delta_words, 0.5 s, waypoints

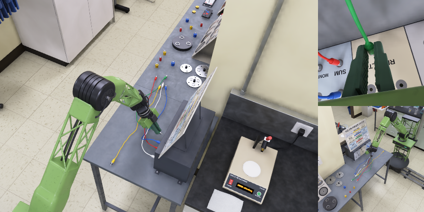R 81 1455 936, 53 78 -32, 50 1 87, 11. Base. Camera 1509, 4 79 61, 100 -5 0

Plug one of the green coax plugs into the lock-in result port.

R right 22 down 6 near 7 ccw 5 close 11 B500501500
